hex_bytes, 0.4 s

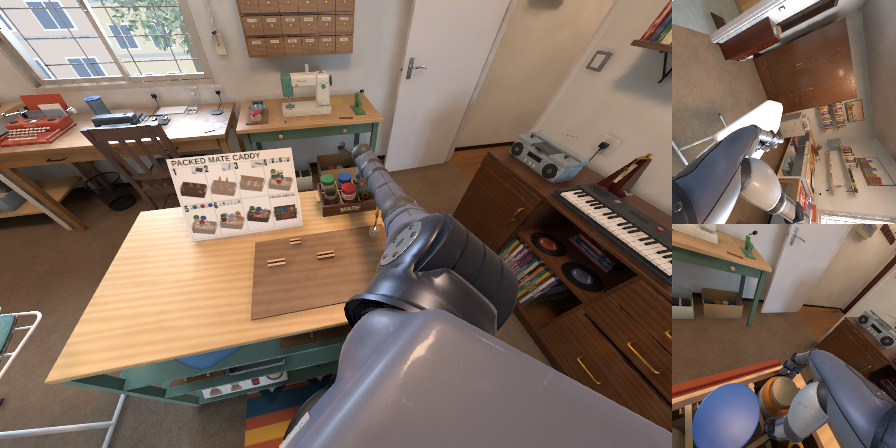R 111 594 807, -15 98 10, 59 1 80, 65, tips 15 6 124, 24 87 126, 7 86 125, -10 41 60, -21 39 55. L -607 102 -82, -67 -17 72, 71 -42 57, 96, tips 15 12 123, 21 -106 124, 4 -106 125, -13 -107 122, -28 -104 102. Base. Head -57 47. Camera 675, 0 74 68, 100 0 0

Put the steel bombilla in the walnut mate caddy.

8337FB6FA80080080051D8008008008008008008008008008007F983F7FA7FE824800800800800800800000800800800800800800800800800800800800800800800800800800800800
